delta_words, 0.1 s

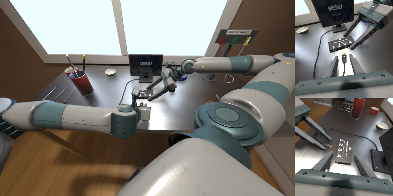R 12 415 437, -73 68 -4, -7 -2 100, 88. L -37 416 343, 11 63 77, 99 0 -14, 46. Camera 433, 0 72 69, 100 0 0

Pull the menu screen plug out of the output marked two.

R right 4 up 16 away 1 L left 2 up 17 near 5 tipaway 0
